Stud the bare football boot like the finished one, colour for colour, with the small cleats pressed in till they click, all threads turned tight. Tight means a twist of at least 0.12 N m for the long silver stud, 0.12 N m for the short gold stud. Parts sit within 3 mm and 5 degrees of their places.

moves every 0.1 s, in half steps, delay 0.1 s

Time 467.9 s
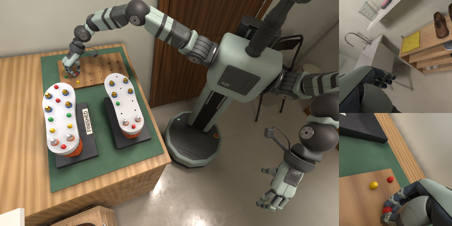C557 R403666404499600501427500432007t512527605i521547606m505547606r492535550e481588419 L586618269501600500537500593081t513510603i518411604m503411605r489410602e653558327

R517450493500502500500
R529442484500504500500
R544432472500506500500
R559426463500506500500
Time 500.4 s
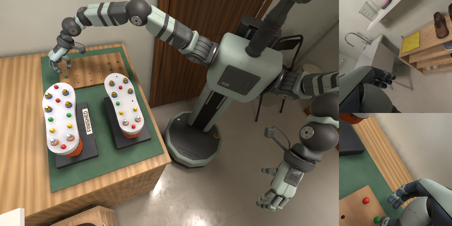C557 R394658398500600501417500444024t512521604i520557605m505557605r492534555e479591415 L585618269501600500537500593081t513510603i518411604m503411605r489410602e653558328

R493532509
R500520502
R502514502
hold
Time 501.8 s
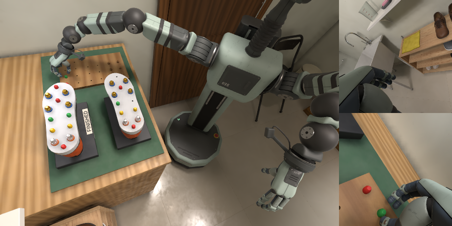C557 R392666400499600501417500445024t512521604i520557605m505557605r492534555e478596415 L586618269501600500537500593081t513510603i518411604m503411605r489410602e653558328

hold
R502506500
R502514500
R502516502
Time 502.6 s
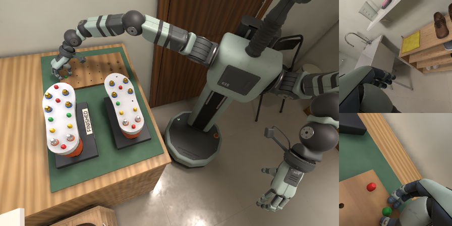C557 R392671399499600501417500445024t512521604i520557605m505557605r492534555e477598415 L586618269501600500537500593081t513510603i518411604m503411605r489410602e653558328

hold
Ri500498500m500498500
Rt500504500i500495500m500495500
hold
Ri500494500m500495500
Rt500503501i500494500m500495500
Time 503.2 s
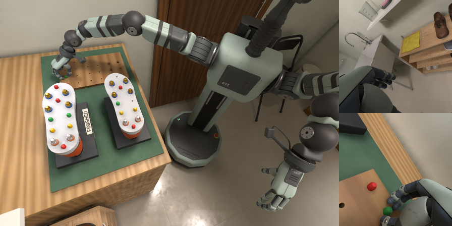C557 R392671399499600501417500445016t513524604i520553605m505553605r492534555e477599416 L586618269501600500537500593081t513510603i518411604m503411605r489410602e653558328

Rt500503501i499494500m500495500
Rt500504500i499493500m501495500
Rt500506500i499493500m501495500
Rt500502500i500499500m500495500
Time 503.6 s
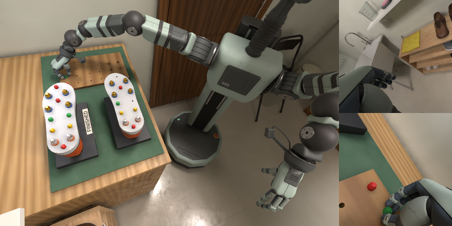C557 R392670399499600501417500445008t512526605i520547607m506547606r492534555e477599416 L586618269501600500537500593081t513510603i518411604m503411605r489410602e653558328

Rt500505499i500496498m500499499
Rt501508497i499495497m499498498r500500498
Rt501509497i499496498
Rt502508498i499498499r500500497
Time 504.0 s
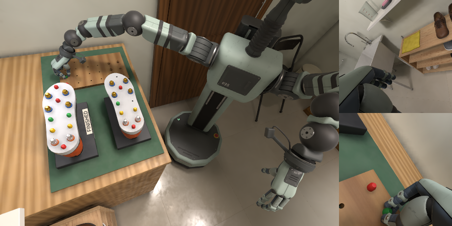C557 R392670399499600501417500445007t512526605i520545606m505547605r492534554e477599415 L586618269501600500537500593081t513510603i518411604m503411605r489410602e653558328

Rt502507498
Rt502508498i499498498r500500498
R504498502i499498498r500500498
R504490502i500498498
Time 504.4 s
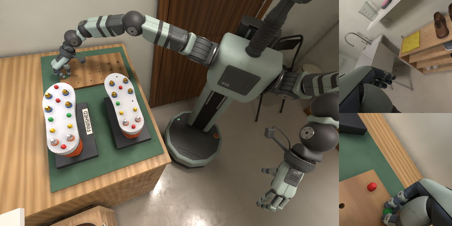C557 R392670399499600501417500445007t512526605i520545606m505546605r492534551e477599415 L586618269501600500537500593081t513510603i518411604m503411605r489410602e653558328

R504480502i500498498r499501498
R504468502
R508458499t502507498i499498498m500499499
R517448493500496500500
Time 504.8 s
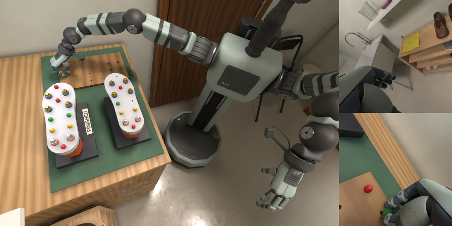C557 R392664399499600501417500444007t512526605i520545606m505547605r491535549e478595415 L586618269501600500537500593081t513510603i518411604m503411605r489410602e653558328

R529440484i499498499r500500501
R546430474500494500500
R561424467500494500500i500498499m500499500
R571424464500494500500
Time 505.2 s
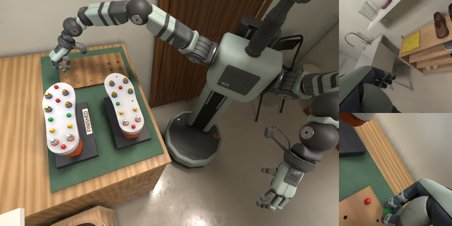C557 R401651394499600501419500441007t512526605i520545606m505547605r491535550e485579410 L586618269501600500537500593081t513510603i518411604m503411605r489410602e653558327

R573426462500494500500
R573430460500494500500
R573434460500494498500t503507499i499498499
R573434460500494498500i499498499
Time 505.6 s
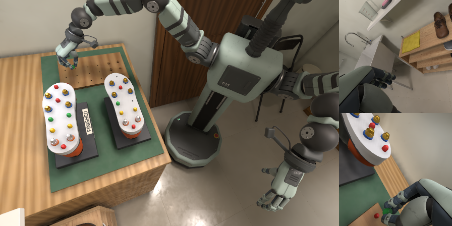C557 R417635385499600500422500438007t512526605i520545606m505547605r491535550e499563402 L586618269501600500537500593081t513510603i518411604m503411605r489410602e653558328

R575434460500494500500i499498498
R579440459500494500500i499498498
R583450457500494498500i499498498e573468456
R586468451500494498500
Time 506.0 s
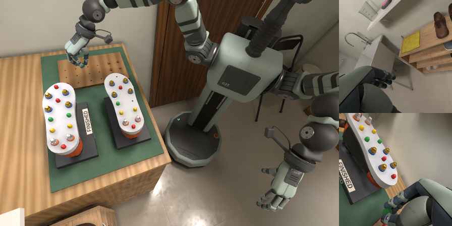C557 R434622375499600500424499435007t512526605i520545606m505546605r491535550e516553395 L586618269501600500537500593081t513510603i518411604m503411605r489410602e653558328

R590486446502494500500
R592494448500494500500
R594496450500494500500e580486477
R594496450500494500500t502508498
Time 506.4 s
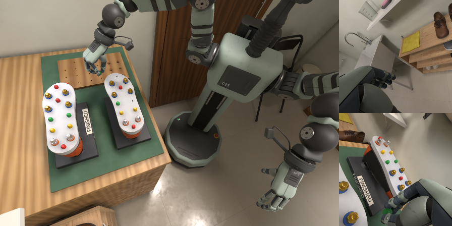C557 R453621363499600501427500431007t512526605i520545606m505546605r491535550e534549387 L586618269501600500537500593081t513510603i518411604m503411605r489410602e652558328

R594498448500494500500t502507498
R592500448500494498500
R588504450500494498500
R575516460500494500500t503508498i500498498
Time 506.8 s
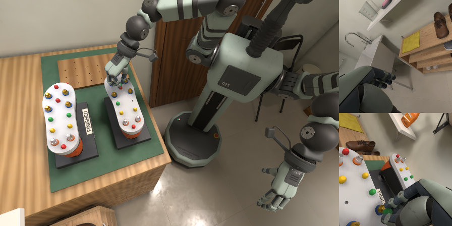C557 R474621351499600501430500428007t512526605i520545606m505546605r491535550e552549383 L586618269501600500537500593081t513510603i518411604m503411605r489410602e652558328

R556528469500494500500i500498498e536504495
R531534483i500498498e506500501
R510532497498496500500t502507498e488498503
R500524502e484498499
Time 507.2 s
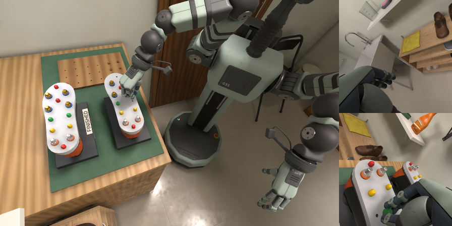C557 R482628347499600500433500426007t512526605i520544606m505546605r491535550e556549382 L586618269501600500537500593081t513510603i518411604m503411605r489410602e652558328

R500516502i499498498
hold
hold
hold
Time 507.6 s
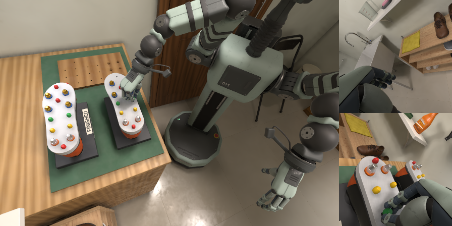C557 R482630346499600500433499426007t512526605i520544606m505546605r491535550e555549382 L586618269501600500537500593081t513510603i518411604m503411605r489410602e653558328

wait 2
R500500502
R500502500
R498504500
R498506500
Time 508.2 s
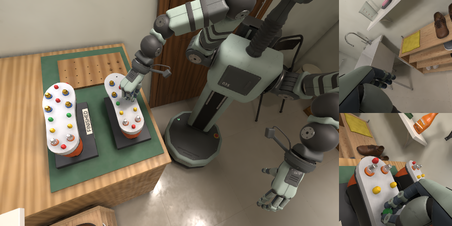C557 R481631346499600500433499426007t512526605i520545606m505546605r491535550e554549382 L586618269501600500537500593081t513510603i518411604m503411605r489410602e653558328

R498508502
R500508502
R500508502
R502506502
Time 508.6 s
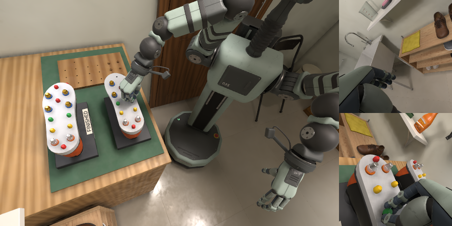C557 R481633346499600500433499426007t512526605i520544606m505546605r491535550e553550381 L586618269501600500537500593081t513510603i518411604m503411605r489410602e653558328

hold
R500500502
hold
hold
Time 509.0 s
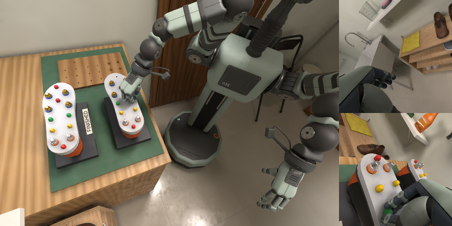C557 R481633346499600500433499426007t512525605i520544606m505546605r491535550e553550381 L586618269501600500537500593081t513510603i518411604m503411605r489410602e653558328

hold
hold
R498502502
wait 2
Rt502508498i500499498
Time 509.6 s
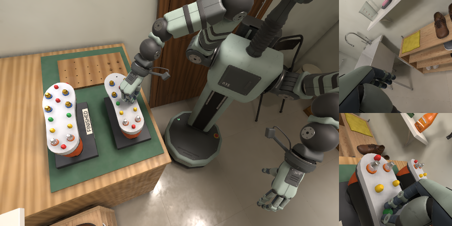C557 R481633346499600500433499426007t512525605i520544606m505546605r491535550e553550380 L586618269501600500537500593081t513510603i518411604m503411605r489410602e652558327

Rt502509498
Rt502507499i499498499
R498502502t500502500i499499500
Rt499499500i499497500m500501500
